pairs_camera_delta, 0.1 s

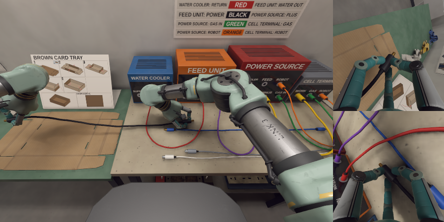R 93 47 678, 64 46 62, -75 56 36, 20, tips 0 -19 147, 16 7 146, -15 7 146. L -593 25 542, -71 55 44, -70 -45 -56, 16, tips 0 13 145, 16 -8 146, -15 -9 146. Base. Head 0 45. Camera 529, 0 -71 -71

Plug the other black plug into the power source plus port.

R: position x=+0 y=+2 z=+0 rotation rx=-0.1 ry=-0.1 rz=+0.1 grip=-16 thumb thumb_x=+0 thumb_y=+14 thumb_z=-7 index index_x=-16 index_y=-7 index_z=-9 middle middle_x=+15 middle_y=-7 middle_z=-8 | L: position x=+0 y=+0 z=+0 grip=-16 thumb thumb_x=+0 thumb_y=-1 thumb_z=+0 index index_x=-21 index_y=+4 index_z=-11 middle middle_x=+19 middle_y=+4 middle_z=-9 | base forward=+0 left=+0 turn_left=+0.0
